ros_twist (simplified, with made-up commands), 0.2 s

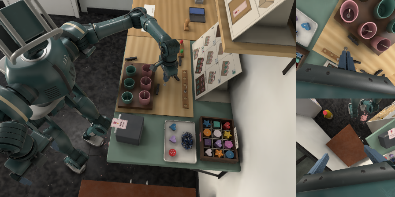R 356 -322 316, 0 0 -100, 0 100 0, 110. L 499 295 148, 1 0 -100, -76 65 -1, 1. Base. Camera 719 -362 1031, -23 49 -84, 88 48 4

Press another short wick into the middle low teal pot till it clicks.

right_twist: {linear: {x: 0.000, y: 0.000, z: 0.000}, angular: {x: 0.00, y: 0.00, z: 0.00}}
right_gripper: {position: 0.110}
left_twist: {linear: {x: -0.200, y: -0.063, z: 0.071}, angular: {x: 0.00, y: 0.00, z: 0.00}}
left_gripper: {position: 0.000}
cmd_vel: {linear: {x: 0.000, y: 0.000}, angular: {z: 0.00}}
